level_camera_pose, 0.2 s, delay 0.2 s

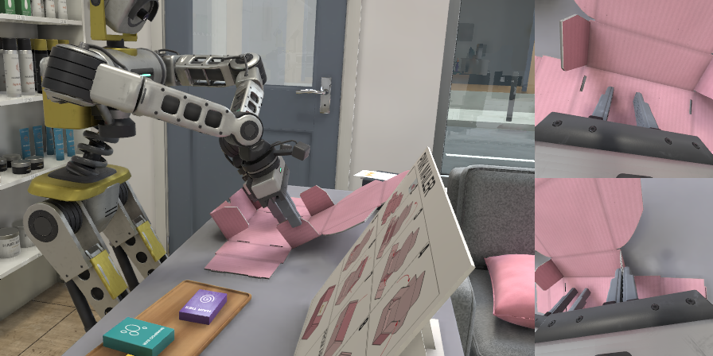R 63 321 941, 50 85 16, -10 24 -97, 2. L 54 374 1101, 56 81 -15, -25 0 -97, 36. Base. Camera 392, 1 25 97, 100 -3 0
R516580485550585516490524403002 L513594525556581485475500403036 B500500500

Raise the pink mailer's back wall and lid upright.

R511581485571567521505525403000 L513595525556582485474500403036
